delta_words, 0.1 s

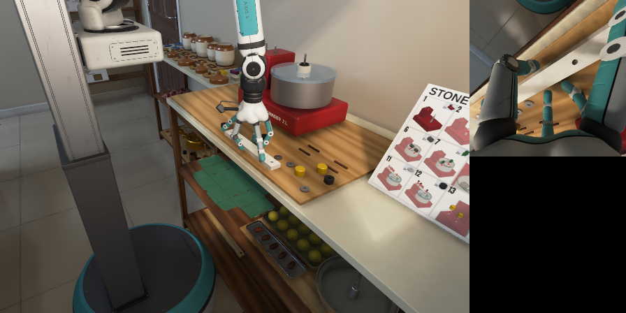R 53 473 848, -1 100 0, 85 1 52, 53, tips 0 -35 146, 113 -37 129, 20 28 147, -20 28 147, -113 -37 129. Base. Camera 1347, 0 53 85, 100 0 0

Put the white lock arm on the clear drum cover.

R down 6 tipaway 0 open 1i501500500m500500500r500500500l500500500 B500500500
